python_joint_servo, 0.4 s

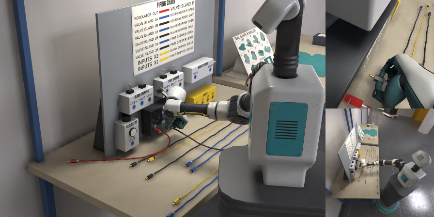R joints 11 48 66 21 -75 114, 384 -678 44, 38 7 -92, -47 -85 -26, 2, tips 19 34 106, 19 58 108, 7 45 61, -10 43 55, -22 42 50. Torso joints 414. Base. Camera 152 1153 963, 13 -91 -40, -99 -14 -1
arm.servo_j([0.185, 0.833, 1.158, 0.359, -1.315, 1.996])
arm.gripper.move(0.002)
arm.move_thumb(0.019, 0.034, 0.106)
arm.move_index(0.019, 0.058, 0.108)
arm.move_middle(0.007, 0.045, 0.061)
arm.move_ring(-0.010, 0.043, 0.055)
arm.move_little(-0.022, 0.042, 0.050)
torso.move(0.414)
base.move(0.000, 0.000, 0.000)

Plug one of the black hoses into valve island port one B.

arm.servo_j([0.250, 0.812, 1.083, 0.333, -1.294, 1.963])
arm.gripper.move(0.000)
arm.move_thumb(0.020, 0.046, 0.099)
arm.move_index(0.021, 0.047, 0.102)
arm.move_ring(-0.011, 0.043, 0.055)
